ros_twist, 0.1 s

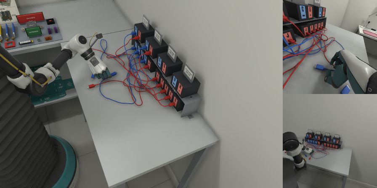R 395 -427 20, 29 -28 -91, -64 -77 3, 9, tips 18 30 106, 18 64 108, 7 43 74, -10 40 66, -22 39 59. Base. Camera -371 -809 825, 65 16 -75, 30 -95 6

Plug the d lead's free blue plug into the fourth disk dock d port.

twist: {linear: {x: 0.023, y: -0.013, z: -0.064}, angular: {x: 0.01, y: 0.01, z: 0.05}}
gripper: {position: 0.009}
thumb: {thumb_x: 0.000, thumb_y: 0.000, thumb_z: 0.000}
index: {index_x: 0.000, index_y: 0.000, index_z: 0.000}
middle: {middle_x: 0.000, middle_y: 0.000, middle_z: 0.000}
ring: {ring_x: 0.000, ring_y: 0.000, ring_z: 0.000}
little: {little_x: 0.000, little_y: 0.000, little_z: 0.000}
cmd_vel: {linear: {x: 0.000, y: 0.000}, angular: {z: 0.00}}
